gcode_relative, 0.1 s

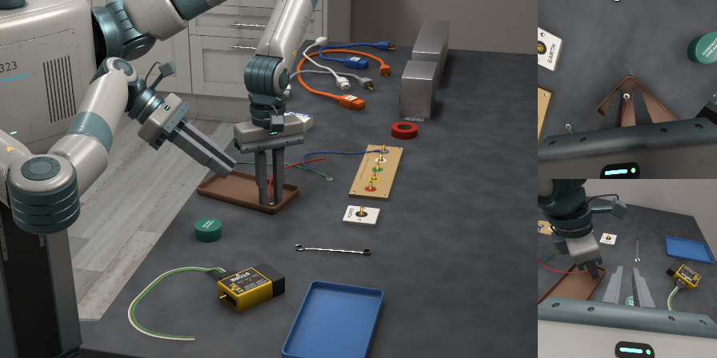R 460 190 133, 65 46 -60, 58 -82 0, 20. L 448 310 17, 3 -1 -100, -36 -93 0, 20. Camera 1641 -739 855, -67 59 -45, 67 75 -2

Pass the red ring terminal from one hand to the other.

G4 P0
